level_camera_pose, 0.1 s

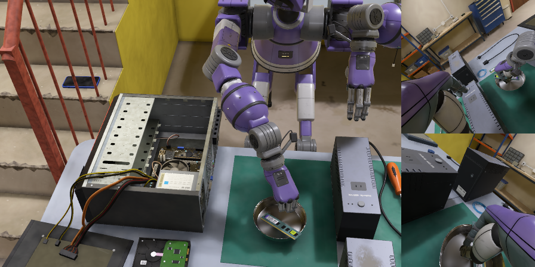R 173 1126 841, 10 99 3, 29 0 -96, 0, tips 15 39 124, 16 56 126, 6 44 67, -10 41 60. L 346 885 1001, 0 100 0, 15 0 99, 96, tips 15 12 123, 21 -106 124, 4 -106 125, -13 -107 122. Camera 1194, -5 70 71, 100 7 0
R543782460510599503529500404000t500500500i500500500m500500500r500500500 L586721500500600500515500599096t500500500i500500500m500500500r500500500

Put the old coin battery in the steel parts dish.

R543786460510599503529500404000t501504499i501496499
